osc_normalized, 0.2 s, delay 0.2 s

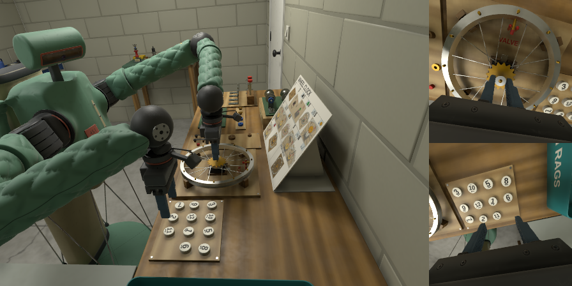R 582 -465 128, 0 0 -100, 1 -100 0, 62. L 665 -147 71, 1 0 -100, 2 -100 0, 23. Base. Camera 780 -947 559, -13 87 -48, 99 10 -8

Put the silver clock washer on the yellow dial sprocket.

[-0.003, 0.000, 0.002, 0.000, 0.000, 0.000, -0.13, -0.001, -0.004, -0.007, 0.000, 0.000, 0.000, 1.00, 0.000, 0.000, 0.000]
